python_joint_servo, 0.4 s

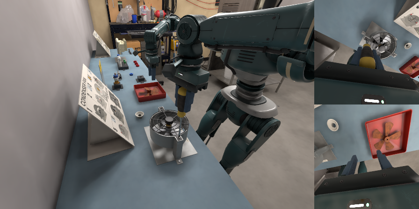R joints 102 62 -107 115 -88 82 53, 410 -273 180, 0 -1 -100, -2 -100 1, 58. L joints 113 41 -106 108 -75 84 81, 434 159 257, 2 1 -100, 29 -96 0, 29. Torso joints 444. Base. Camera 623 483 508, -26 -79 -56, -95 31 0
right.servo_j([1.785, 1.078, -1.866, 2.005, -1.531, 1.437, 0.926])
right.gripper.move(0.058)
left.servo_j([1.967, 0.710, -1.852, 1.880, -1.317, 1.468, 1.415])
left.gripper.move(0.029)
torso.move(0.444)
base.move(0.000, 0.000, 0.000)

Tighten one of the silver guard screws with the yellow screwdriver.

right.servo_j([1.786, 1.077, -1.865, 2.003, -1.529, 1.439, 0.925])
left.servo_j([1.903, 0.736, -1.780, 1.880, -1.341, 1.494, 0.439])
left.gripper.move(0.000)
torso.move(0.443)
